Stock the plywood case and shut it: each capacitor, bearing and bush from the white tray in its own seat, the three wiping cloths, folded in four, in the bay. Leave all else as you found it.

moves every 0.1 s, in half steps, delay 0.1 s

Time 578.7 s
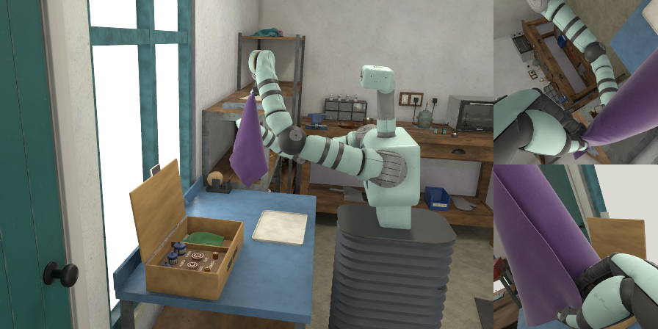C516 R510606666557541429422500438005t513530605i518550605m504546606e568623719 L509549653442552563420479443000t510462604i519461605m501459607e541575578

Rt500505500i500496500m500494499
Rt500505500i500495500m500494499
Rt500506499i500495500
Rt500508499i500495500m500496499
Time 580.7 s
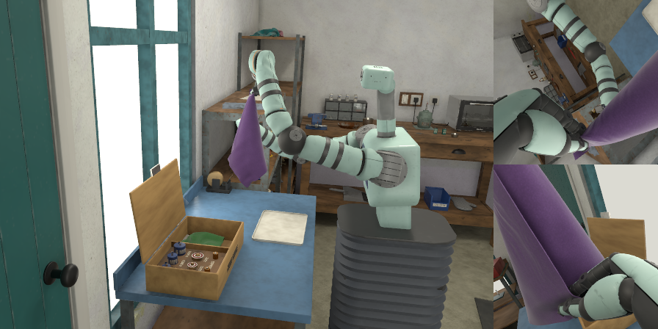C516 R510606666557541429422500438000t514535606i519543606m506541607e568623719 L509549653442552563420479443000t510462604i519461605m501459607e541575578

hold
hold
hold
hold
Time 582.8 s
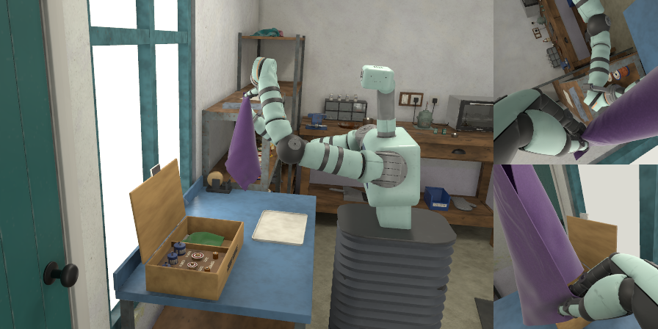C516 R506606674543556429414501449000t514535606i519543606m506540606e569619724 L503552651431552550440497420000t510462604i519460605m502460607e540581572

R493490518511510506500 L489504494509480492500
R494490520511510506500m499490495 L489504494511478492500
R494490520512510508500 L489506494510476490500
R494490520512510508500 L487506494510476490500
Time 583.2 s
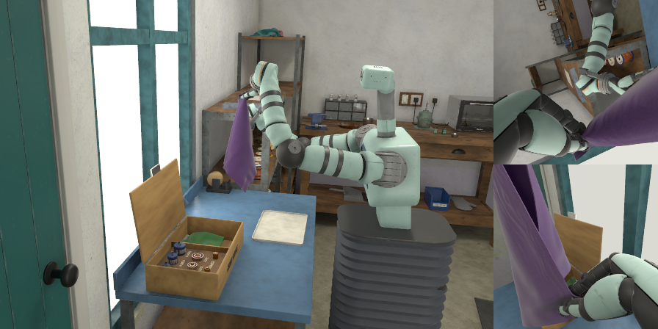C516 R503604679535564431410501456000t515535606i519543606m503538606e570617727 L499554650427554541455506411000t510462604i519460605m502460606e540584569

R492490520514512507500 L487508494510476490500
R491488518514512507500 L487508494510476490500
R491488518514512507500m502494496e496490501 L487508496511476492500
R492488520514512507500e498492498 L485510495511474492500
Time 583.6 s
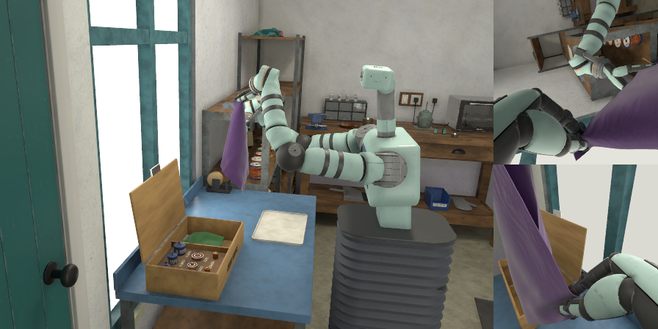C516 R500603683525572436407500464000t515535605i519543606m502537605e570614729 L496556649424556532472516405000t510462604i519459605m502461606e539586567

R492486520514512507500 L485510495510474490500
R491486518514510507500 L485508497510474490500
R491486518514512507500 L487510496510472490500
R492486520514512509500 L485512497512472489500
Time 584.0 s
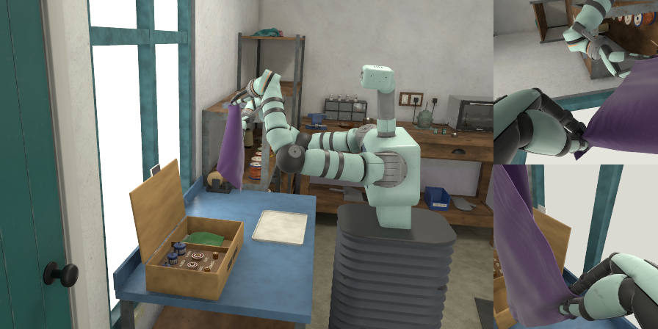C516 R497601688515580442404498472000t515535605i519543606m502537605e570612730 L492559647423560521494525403000t510462605i519459605m502460606e539587566

R491484518514512509500 L485512497512474489500
R491484516514512507500 L485512499510474490500
R491484516514512507500 L485512499510472490500
R489484518514512509500 L484512499512472489500
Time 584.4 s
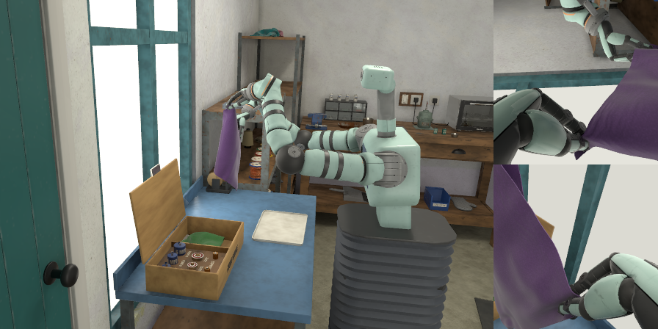C516 R494598692505586450402495480000t515535605i519543606m502537605e571609731 L488563647425565510516533407000t511462605i520459605m502461606e539587568

R489484516514512509500 L484512499512474489500
R491484514514512507500 L485514499510474490500
R491484514514514507500 L485514499510474490500
R491484514514514507500 L485514499510474490500
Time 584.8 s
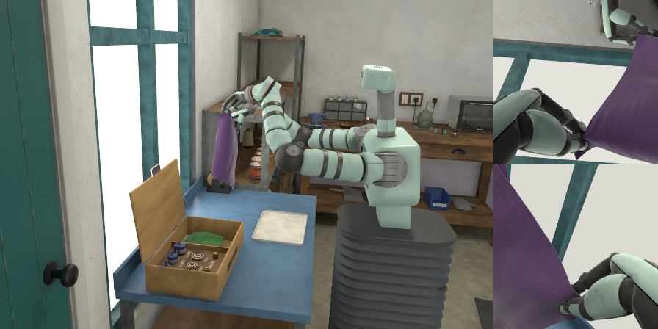C516 R491596696495591459401490489000t515535605i519543606m502537605e571606732 L484567647430571502537539416000t511462605i520459605m502461606e539588570

R491482514514512507500 L485514499510472490500
R490482512514510507500 L486514501510474490500
R490484512514512507500 L484514503510474490500
R490484510514512507500 L486512503510474490500
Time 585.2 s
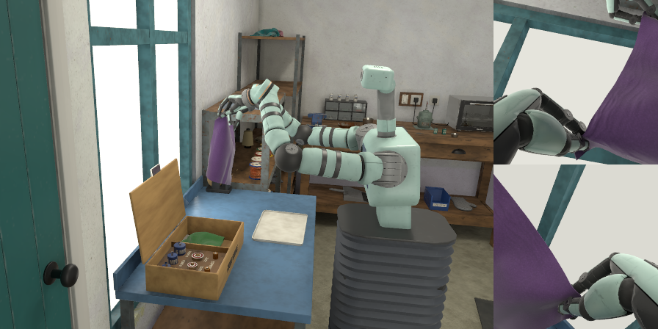C516 R488593700487594469401485496000t515535605i519543606m502537605e570603732 L480571647436577494556541428000t511462605i520459605m502461606e539588575

R492484510514510507500 L486512501511476492500
R491484508512510508500 L486514501511476492500
R491482508512512508500 L488514502511476492500
R491482508512510508500 L488512502509478492500
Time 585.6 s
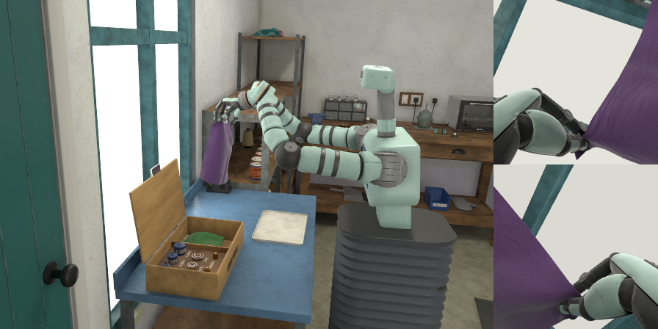C516 R485590703480596479402480503000t515535605i519543606m502537605e569601731 L476574648443582489571542443000t511462605i520459605m502461606e539588580

R493484505512510508500 L488512502509478492500
R493486505511510506500 L490510502509478492500
R493486505511510506500 L490510502509480492500
R493484504511508506500 L491510504509482492500
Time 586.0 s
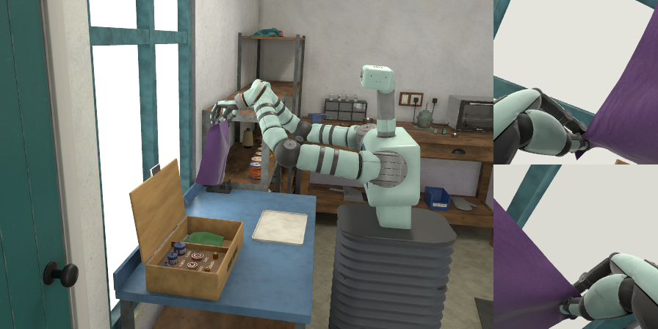C516 R483587705474596489404475508000t515535605i519543606m502537605e569599730 L473578649451586486582540459000t511462605i520458605m502461606e540587586

R493486504509508506500 L490510502507482493500
R493488504509508506500 L492510502507482495500
R495488503509508504500 L493508504507484495500
R496488501507506505500 L492508502507486495500
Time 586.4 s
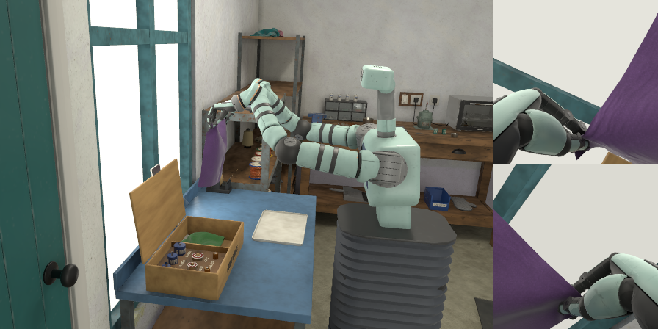C516 R480585706470595498405470512000t515535605i519543606m502537605e568597729 L471581650457589485588537472000t511462605i520458605m502461606e541586592

R496488501507506505500 L494508501505486495500
R496490501507506505500 L496506501505486495500
R496490501507506503500 L496504501505488497500
R498490500505504503500 L498504500504490497500
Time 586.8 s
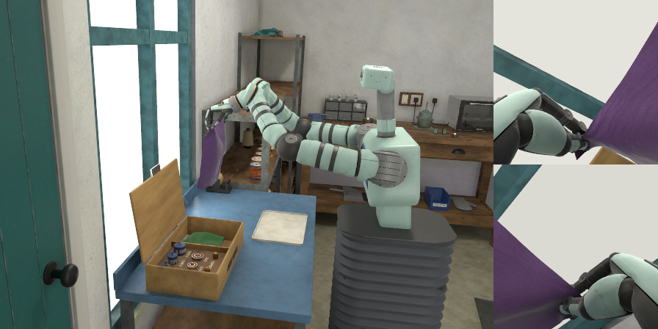C516 R478584707467594504407467514000t515536605i519543606m502537605e567596728 L469583650462591485592535482000t511462604i520458605m502461606e542585596

L500500498
hold
hold
hold
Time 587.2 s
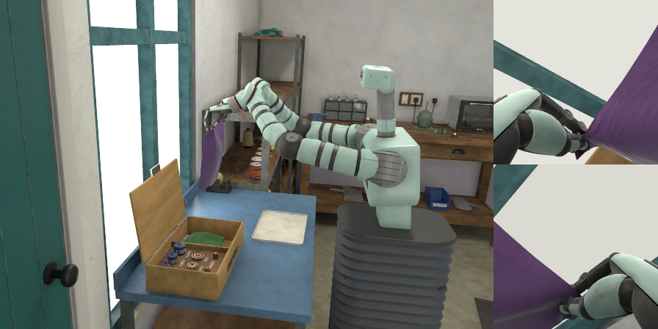C516 R478583708466594505407466515000t515536605i519543606m502537605e567596728 L469583651463592484593534485000t511462604i520458605m502461606e542584597

L504498497502500500500
hold
hold
hold
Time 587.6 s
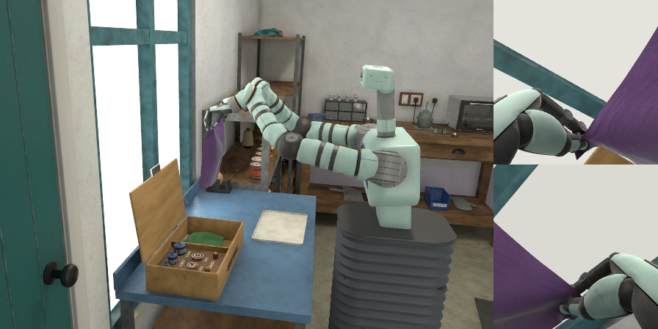C516 R478583707466594505407466515000t515536605i519543606m502537605e567596728 L469583651464592485593534485000t511462604i520458605m502461606e542585597

R501498496 L504498497
R501508496e492514491 L502508498e498518511
R500524498e486534493 L500524498e493546516
R498540498e483550497 L498542498500500498500e489566516
R498550498502502498500e484560499 L498552498e487578517
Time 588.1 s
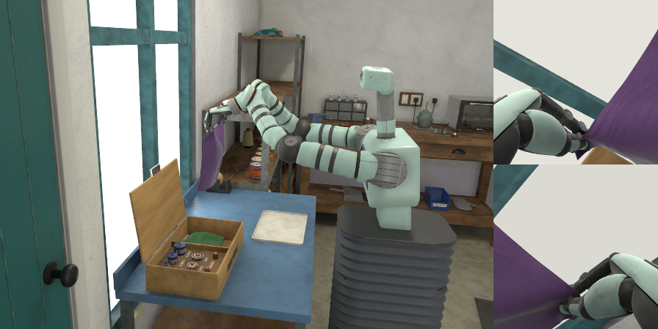C516 R478588707466594505407466515000t515536605i519543606m502537605e565603727 L469588651464592485593534485000t511462605i520458605m502461606e541594599

R500550498e484560501 L500550498e487578517
R502540498500500500500e484554503 L504542497e487570517
R506536499e485552505 L505536497e489564516
R505534497e484550503 L505534497e489562518
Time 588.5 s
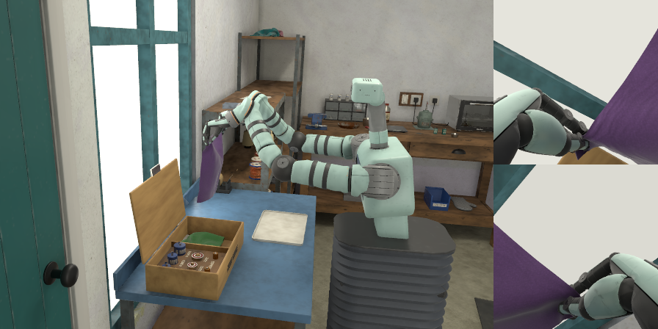C516 R477599708467594505407467515000t515536605i519543606m502537605e562615728 L467599651465592485593533485000t511462605i520458605m502461606e538610603

R504532497e482548502 L504532497e489558518
R504532497e482546503 L504532497e490560520
R504532497e483548505 L504534497e493564526
R506528499e483546505 L505528497e496564531
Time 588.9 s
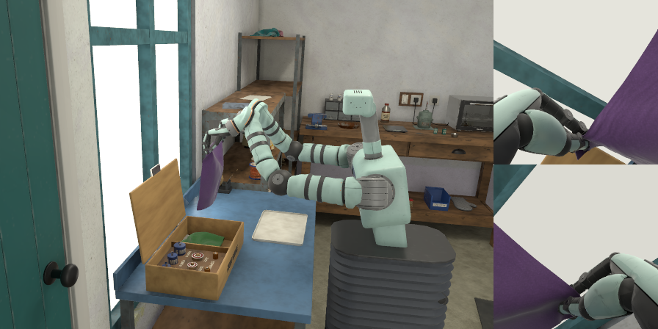C516 R477608707467594505407467515000t515536605i519543606m502537605e559626730 L468608651464592485593533485000t511462605i520458605m502461606e536625607

R508516498500500502500e480538504 L509516496e497554537
R509500496e484520501 L510502498500498502500e503534534
R507490496e494502499 L507492496e506512519
L507490496498500502500
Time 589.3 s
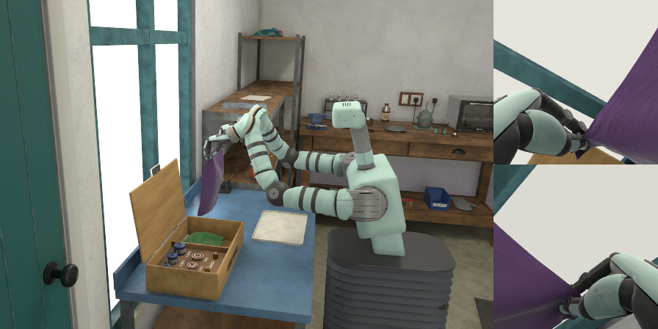C516 R478611708466594505407466515000t515536605i519543606m502537605e556631731 L468611651464592485593534485000t511462605i520458605m502461606e536633615

hold
hold
hold
hold
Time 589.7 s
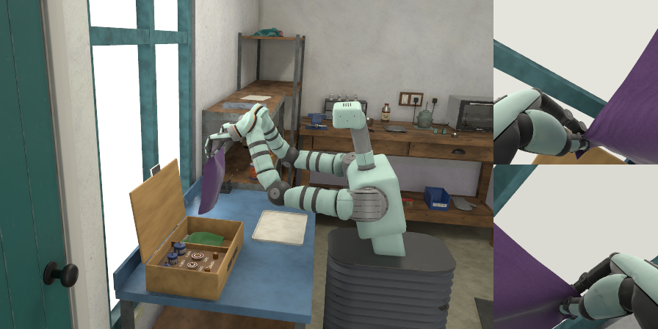C516 R478610707466594505407466515000t515536605i519543606m502537605e556631731 L469610651463592485593535485000t511462605i520458605m502461606e537633615

L502500498
hold
hold
hold
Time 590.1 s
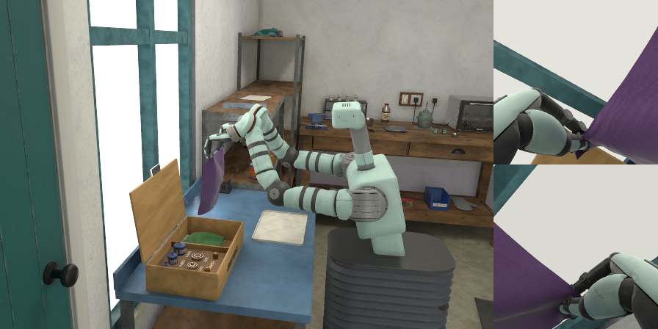C516 R478611707466594505407466515000t515536605i519543606m502537605e556631731 L469610651463592485593534485000t511462605i520458605m502461606e536633615

hold
hold
hold
hold
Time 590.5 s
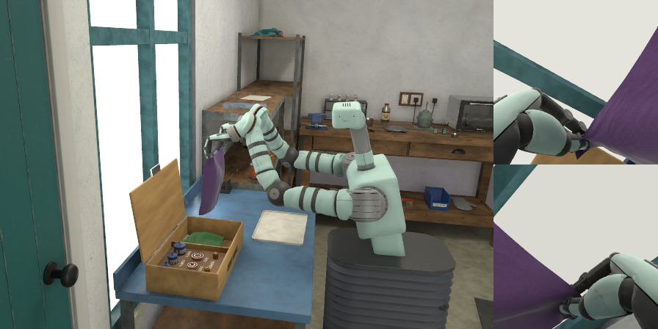C516 R478611707466594505407466515000t515536605i519543606m502537605e556631731 L469611651463592485593534485000t511462605i520458605m502461606e536633614

hold
hold
hold
hold
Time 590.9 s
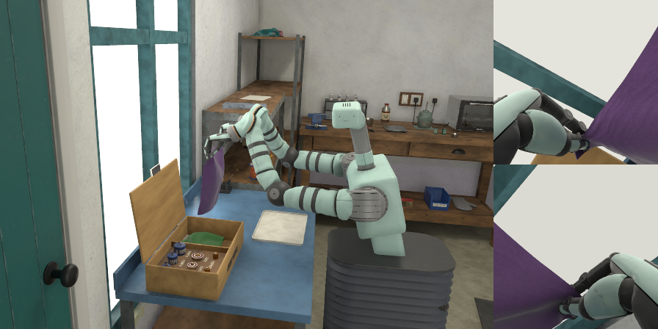C516 R478611707466594505407466515000t515536605i519543606m502537605e556631731 L469611651463592485593534485000t511462605i520458605m502461606e536633614

hold
hold
hold
hold
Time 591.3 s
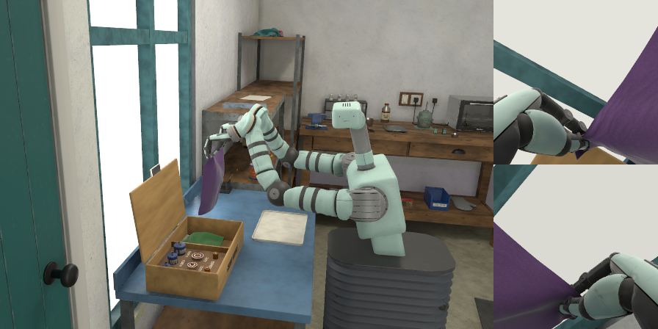C516 R478611707466594505407466515000t515536605i519543606m502537605e556631731 L469611651463592485593534485000t511462605i520458605m502461606e536633614

hold
hold
hold
hold
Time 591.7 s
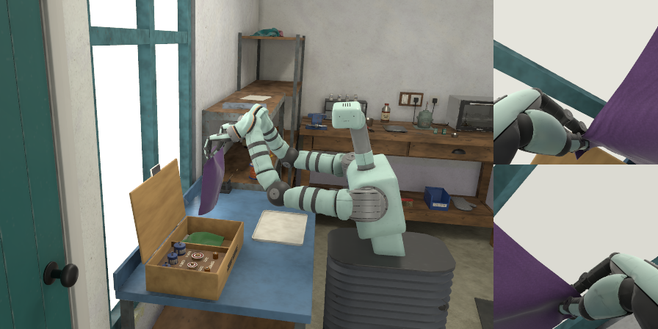C516 R478611707466594505407466515000t515536605i519543606m502537605e556631731 L469611651463592485593534485000t511462605i520458605m502461606e536633614

hold
hold
hold
Le494494489
L504496497e481486467
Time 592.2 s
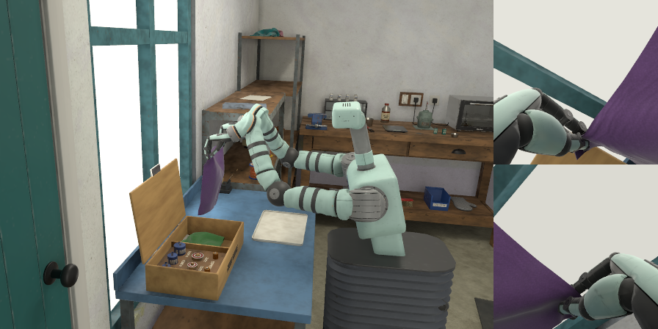C516 R478611707466594505407466515000t515536605i519543606m502537605e556631731 L469611651463592485593534485000t511462605i520458605m502461606e536633614

Le474474450
Le473466444
Le476458442
Le480452443
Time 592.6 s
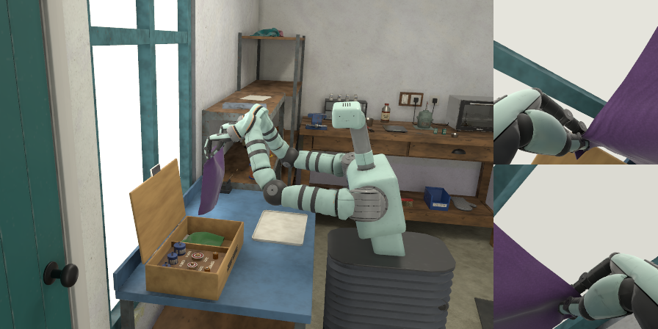C516 R478611707466594505407466515000t515536605i519543606m502537605e556631731 L469611651463592484593535485000t511462605i520458605m502461606e531626603

Le487444445
Le492438451
L504496497e499434453
Le504446467
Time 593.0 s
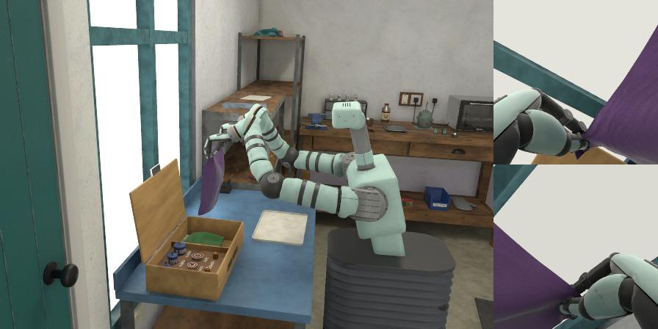C516 R478611707466594505407466515000t515536605i519543606m502537605e556631731 L469611651463591484593535485000t511462605i520458605m502461606e529613592

L503496495
L504496497
hold
hold
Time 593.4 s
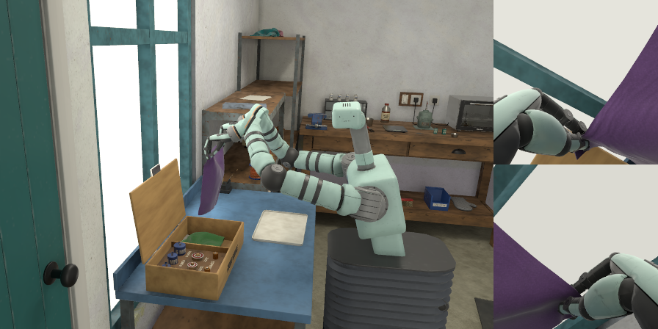C516 R478611707466594505407466515000t515536605i519543606m502537605e556631731 L469611650463592484593534485000t511462605i520458605m502461606e530610589

hold
L504496497
R502500498 L502500498502500500500
R496508501 L496508499
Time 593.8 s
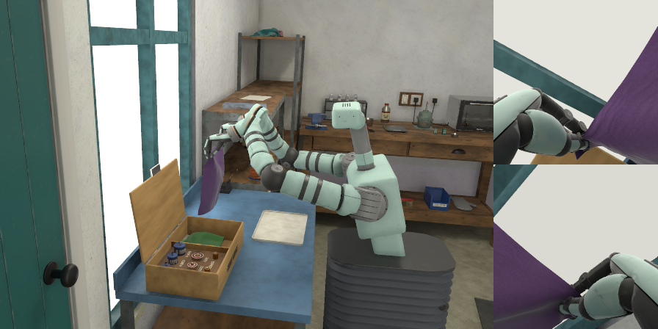C516 R478611707466594505407466515000t515536605i519543606m502537605e556631731 L469611651464592485593534485000t511462605i520458605m502461606e529610589

R490518502 L489518498504502499500
R485528505 L484530499506502499500
R483536505 L482534500506502499500
R485536505 L484536499506502499500
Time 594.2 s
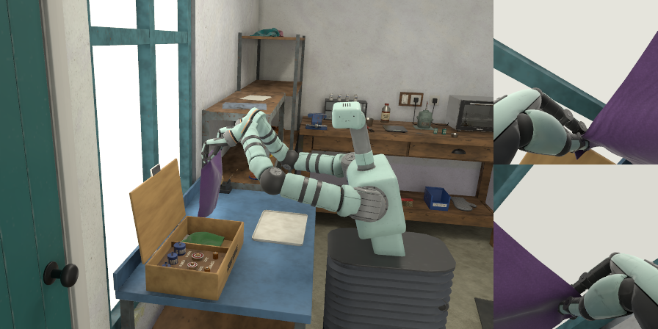C516 R474618709467594505407466515000t515536605i519543606m502537605e557635731 L465617651464593488593534485000t511462605i520458605m502461606e529614588

R491534504500502502500 L491534498506502499500
R502532502 L502532498
R514528497500500500500 L511528496502500500500
R524522497 L523524493502500500500
